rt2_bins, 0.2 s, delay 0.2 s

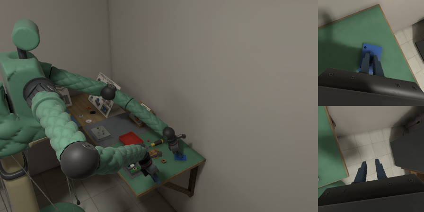R 470 -651 175, 32 -33 -89, -7 -94 32, 25. L 839 -443 23, 36 -29 -89, -63 -78 0, 11. Base. Camera -128 -1397 1177, 54 68 -49, 80 -60 4

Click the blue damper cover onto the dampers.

0 128 128 128 128 128 128 199 123 130 159 128 128 124 255 128 128 128
